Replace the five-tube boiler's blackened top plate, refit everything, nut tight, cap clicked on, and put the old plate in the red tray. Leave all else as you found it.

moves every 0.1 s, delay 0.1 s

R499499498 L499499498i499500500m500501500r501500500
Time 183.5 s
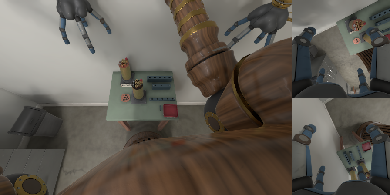C565 R623601372500600500407500462195t500390679i609500679m500609679r391500679e520536371 L423597383500600500593500538195t500610679i610500679m500390679r390500679e365527296

Lt500494500i494500500m500506500r506500500
Lt500488500i488500500m500512500r512500500
Lt500489500i488500500m500512500r512500500
Lt500491500i489500500m500511500r511500500
Lt500494500i489500500m500511500r511500500
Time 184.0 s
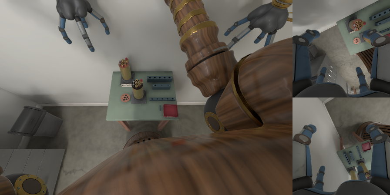C565 R623601372500600500407500462195t500390679i609500679m500609679r391500679e520536371 L423597383500600500593501538173t500597679i596500679m500404679r404500679e365527296

Lt500495500i489500500m500511500r511500500
Lt500495500i489500500m500511500r511500500
Lt500493500i489500500m500511500r511500500
Lt500492500i489500500m500511500r511500500
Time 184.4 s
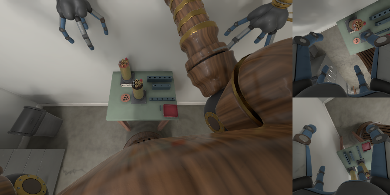C565 R623601372500600500407500462195t500390679i609500679m500609679r391500679e520536371 L423597383500600500593500538150t500588679i581500679m500419679r419500679e365527296

Lt500491500i489500500m500511500r512500500
Lt500491500i488500500m500511500r512500500
Lt500491500i488500500m500512500r512500500
Lt500491500i488500500m500512500r512500500
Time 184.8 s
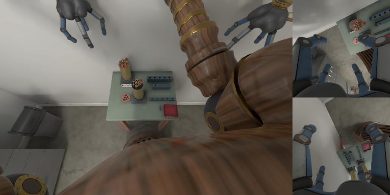C565 R623601372500600500407500462195t500390679i609500679m500609679r391500679e520536371 L423597383500600500593500538128t500578679i569500679m500430679r431500679e365527296

Lt500491500i488500500m500512500r512500500
Lt500490500i488500500m500512500r512500500
Lt500489500i488500500m500512500r512500500
Lt500488500i487500500m500513500r513500500
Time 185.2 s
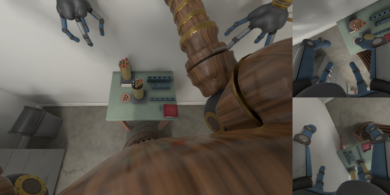C565 R623601372500600500407500462195t500390679i609500679m500609679r391500679e520536371 L423597383500600500593500538098t500564679i553500679m500446679r447500679e365527296

Lt500488500i487500500m500513500r513500500
Lt500487500i487500500m500513500r513500500
Lt500487500i487500500m500513500r513500500
Lt500487500i487500500m500513500r513500500
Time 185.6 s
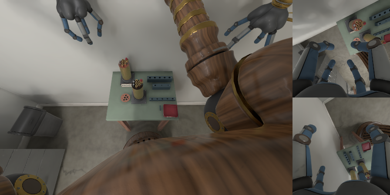C565 R623601372500600500407500462195t500390679i609500679m500609679r391500679e520536371 L423597383500600500593500538071t500550679i540500679m500460679r460500679e365527296

Lt500487500i487500500m500513500r513500500
Lt500487499i488500499m500512499r508500499
Lt500487499i493500499m500507499r507500499
Lt500487499i496500499m500504499
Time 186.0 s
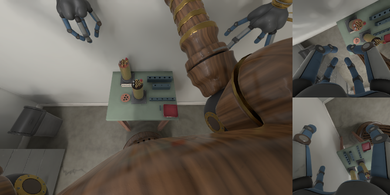C565 R623601372500600500407500462195t500390679i609500679m500609679r391500679e520536371 L423597383500600500593500538039t500532679i526500679m500474679r473500679e365527296

Lt500498499i494500498m500506498r506500498
Lt500490494i480500490m500520490r520500490
Lt500497500i500500501m500500501r501500500
Lt500493499i493500497m500507497r507500497
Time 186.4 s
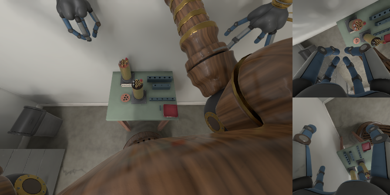C565 R623601372500600500407500462195t500390679i609500679m500609679r391500679e520536371 L423597383500600500593500538019t500524675i514500674m500486674r485500674e365527296

Lt500487494i485500490m500515490r515500490
Lt500502502i507500503m500493503r493500503
Lt500505504r489500506
Li514499507
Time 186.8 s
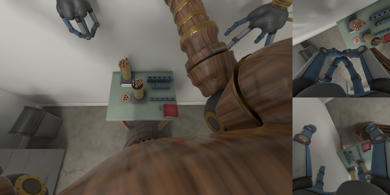C565 R623601372500600500407500462195t500390679i609500679m500609679r391500679e520536371 L423597383500600500593500538022t500522677i518500676m500481676r481500676e365527296

hold
hold
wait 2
L499499497
hold
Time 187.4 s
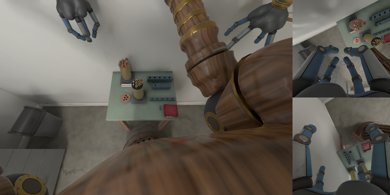C565 R623601372500600500407500462195t500390679i609500679m500609679r391500679e520536371 L423597383499600500593501538030t500525679i525500679m500475679r476500679e365527296

L499498497
hold
hold
hold
B497496500
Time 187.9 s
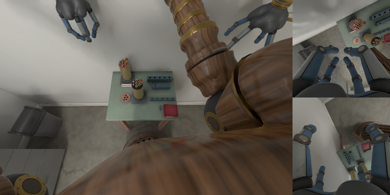C565 R623601372500600500407500462195t500390679i609500679m500609679r391500679e520536371 L423597383500600500593500538030t500525679i525500679m500475679r476500679e364527296

B491485500
B483471500
B476461500
L510497498 B473457500
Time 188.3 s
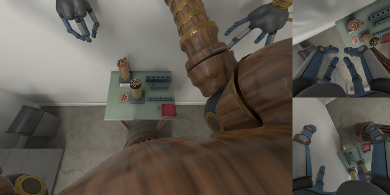C565 R624600371501600500407501462195t500390679i609500679m500609679r391500679e523536370 L424597382500600500593500538030t500525679i525500679m500475679r476500679e367526295

B475459499
B481467500
B489481500
hold
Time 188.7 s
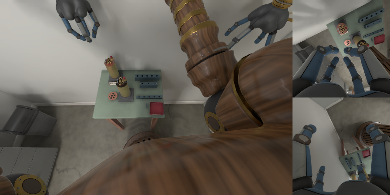C565 R621602372499600500407499462195t500390679i609500679m500609679r391500679e515536371 L422596383498600500593501538030t500525679i525500679m500475679r476500679e360527296

hold
hold
hold
hold
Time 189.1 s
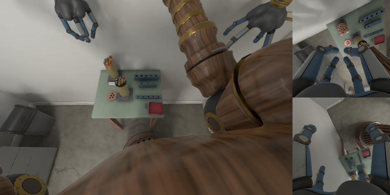C565 R623600372501600500408500462195t500390679i609500679m500609679r391500679e522536370 L423598383500600500593500538030t500525679i525500679m500475679r476500679e366527295

hold
hold
hold
hold
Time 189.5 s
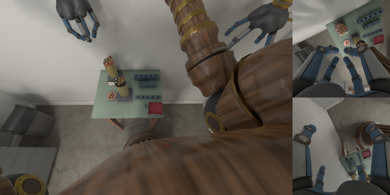C565 R623601372500600500407499462195t500390679i609500679m500609679r391500679e519536371 L423596383499600500593501538030t500525679i525500679m500475679r476500679e363527296

hold
R504499495 L503501495
R512500490 L511503491
R520500484 L519507485
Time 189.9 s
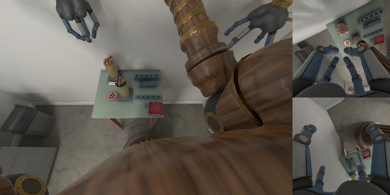C565 R625601371500600500407500462195t500390679i609500679m500609679r391500679e523536371 L425598382500600500593500538030t500525679i525500679m500475679r476500679e365527296

R527499478 L524512479
R533499471 L529517474
R536499466 L533519471
R537499463 L535520469
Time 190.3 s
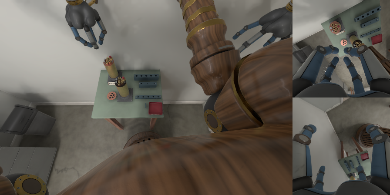C565 R637601361499600500407499462195t500390679i609500679m500609679r391500679e537533374 L435604373499600500593501538030t500525679i525500679m500475679r476500679e365528297

R536498461 L535520468
R533498460 L535520468
R531499459e540499499 L534520470
R529499457e539500498 L530518474
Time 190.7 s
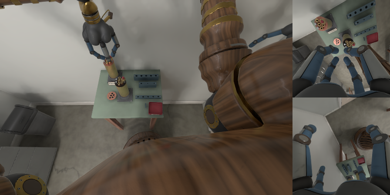C565 R652601345499600500408499462195t500390679i609500679m500609679r391500679e556530374 L451613360499600500593501538030t500525679i525500679m500475679r476500679e367529300

R527499456e538499496 L524516478
R522499460 L514513485500500499500
R517498466 L505510492
R511498475 L500505497
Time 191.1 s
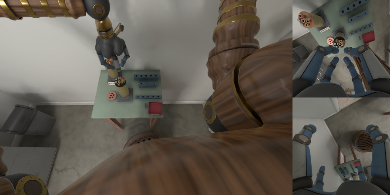C565 R664601326499600500408499462195t500390679i609500679m500609679r391500679e572529372 L460620353499600500593500538030t500525679i525500679m500475679r476500679e369531303

R506498484
R502499493 L499500499
hold
hold
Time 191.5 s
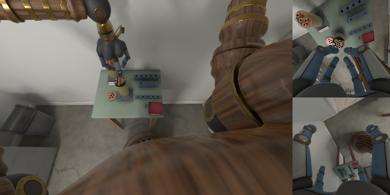C565 R666601322500600500407500462195t500390679i609500679m500609679r391500679e576528371 L460621353500600500593500538030t500525679i525500679m500475679r476500679e370532303

hold
hold
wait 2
R500498496 L500499499
hold
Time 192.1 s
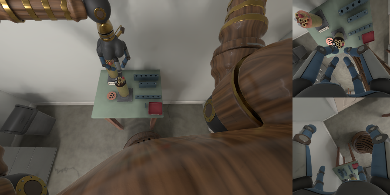C565 R666601322500600500407500462195t500390679i609500679m500609679r391500679e576528371 L460621353500600500593500538030t500525679i525500679m500475679r476500679e370532303

hold
R499499498
hold
hold
L500505498
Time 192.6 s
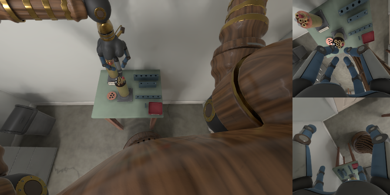C565 R666601321500600500407500462195t500390679i609500679m500609679r391500679e576528371 L460621353500600500593500538030t500525679i525500679m500475679r476500679e370532304

L502511498
L503519498
L503525498
L503528497
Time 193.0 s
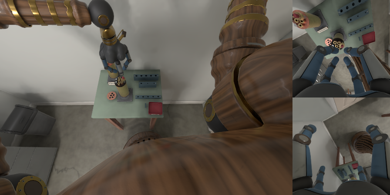C565 R666601321500600500407500462195t500390679i609500679m500609679r391500679e576528371 L462631353500600500593500538030t500525679i525500679m500475679r476500679e371536306

L501528497
L500525498
L500522498
L499516498
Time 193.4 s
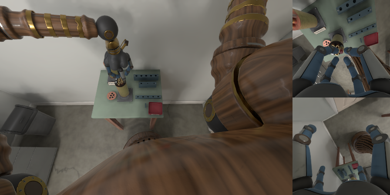C565 R666601321500600500407500462195t500390679i609500679m500609679r391500679e576528371 L462641352500600500593500538030t500525679i525500679m500475679r476500679e372542308

L499509498
L499504499
hold
hold
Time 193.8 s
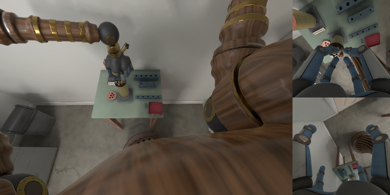C565 R666601321500600500407500462195t500390679i609500679m500609679r391500679e576528371 L462643353500600500593500538030t500525679i525500679m500475679r476500679e372544308

hold
Lt500494500i495500500m500505500r505500500
hold
Lt500494500i495500500m500506500r505500500
Lt500494500i495500500m500506500r506500500
Lt500494500i495500500m500506500r505500500
